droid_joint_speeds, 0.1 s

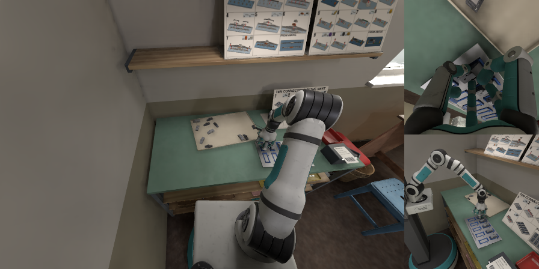R joints 23 42 96 -5 44 71, 569 -229 34, -5 -4 -100, -1 -100 4, 22, tips 0 -17 147, 25 -8 108, 10 15 150, -12 17 149, -25 -9 108. Torso joints 652. Base. Camera 20 186 794, 64 1 -77, 1 -100 0

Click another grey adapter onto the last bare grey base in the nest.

[0.00, 0.00, 0.00, 0.00, 0.00, 0.00, 0.88, 0.000, 0.000, 0.000, 0.000, 0.000, 0.000, 0.000, 0.000, 0.000, 0.000, 0.000, 0.000, 0.000, 0.000, 0.000, 0.000, 0.000, 0.000, 0.00]
